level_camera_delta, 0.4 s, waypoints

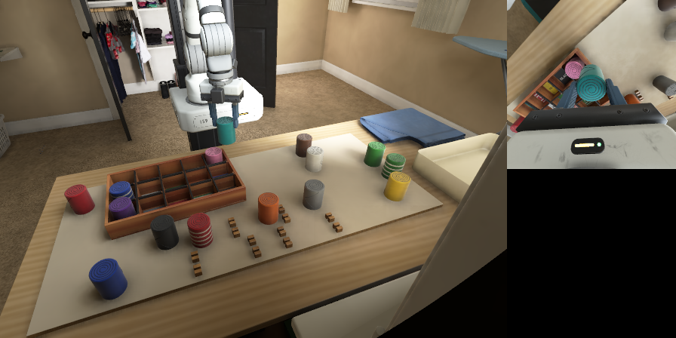R -92 363 725, 1 100 1, 97 -1 -23, 53. Base. Camera 559, -1 59 80, 100 2 0

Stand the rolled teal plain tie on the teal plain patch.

R356500455500500501490
